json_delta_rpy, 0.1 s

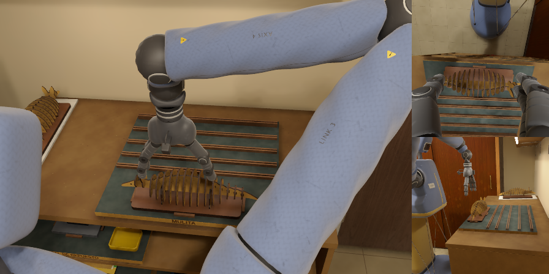R 519 -109 211, 0 0 -100, 1 100 0, 152, tips 0 -88 178, 15 87 179, -15 86 179. Base. Camera -147 -307 905, 75 13 -65, 14 -99 -4

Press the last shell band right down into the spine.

{"arm": {"position": {"x": -1.3, "y": -0.6, "z": 2.5}}}
